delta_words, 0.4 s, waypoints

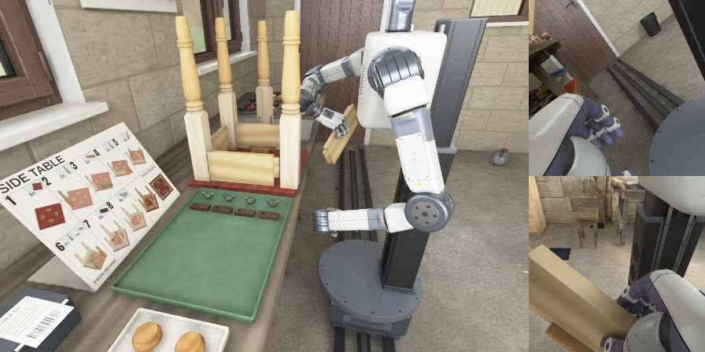R 313 414 1158, 42 82 39, 78 -10 -62, 15, tips 15 31 124, 22 61 126, 4 60 125, -13 59 121, -28 57 109. L 262 726 882, 19 94 27, -36 33 -87, 34, tips 15 -22 124, 21 -72 126, 4 -71 125, -13 -72 122, -27 -74 109. Base. Camera 1284, -2 47 88, 100 3 0

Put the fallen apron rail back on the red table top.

R left 65 up 20 near 36 tipnear 11 ccw 13 tipleft 7 close 15t501522492i499486495m500496498r500497499l501498500 L right 0 open 1t500501500i500500500m500500500r500500500l500501500 B500500500
